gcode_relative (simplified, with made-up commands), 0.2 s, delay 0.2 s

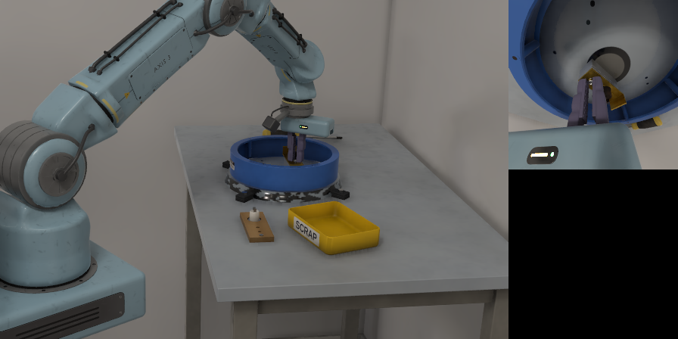R 686 84 66, -1 0 -100, -42 91 0, 7. Camera -506 -1114 609, 63 70 -32, 75 -66 3

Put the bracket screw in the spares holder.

G91 G1 X-0.9 Y-2.2 Z0.1 A0.0 B-0.2 C23.8 S0.2
